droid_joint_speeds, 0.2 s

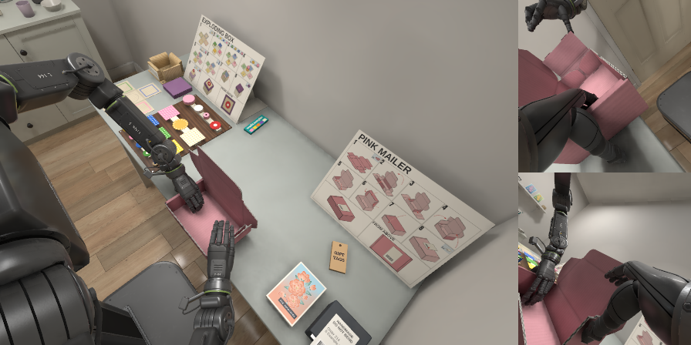R joints -29 51 -22 116 1 24 25, 336 -143 162, 53 58 -62, 41 46 79, 81, tips 11 -11 103, 18 89 104, 4 90 105, -10 90 102, -23 87 86. L joints 62 39 -118 93 -78 16 123, 363 89 13, -1 -3 -100, -1 100 -3, 75, tips 13 4 104, 18 -83 105, 3 -84 105, -10 -83 102, -23 -82 89. Torso joints 862. Base. Camera 218 -381 858, 41 39 -82, 74 -67 5

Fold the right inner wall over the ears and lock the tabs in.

[0.40, -0.20, -0.49, 0.06, -0.19, -0.33, -0.01, 0.00, 0.000, 0.000, 0.000, 0.000, 0.000, 0.000, 0.000, 0.000, 0.000, 0.000, 0.000, 0.000, 0.000, 0.000, 0.000, 0.00, 0.00, 0.00, 0.00, 0.00, 0.00, 0.00, 0.06, 0.000, 0.000, 0.000, 0.000, 0.000, 0.000, 0.006, 0.006, -0.004, 0.000, 0.000, 0.000, 0.000, 0.000, 0.000, 0.000, 0.000, 0.000, 0.00]
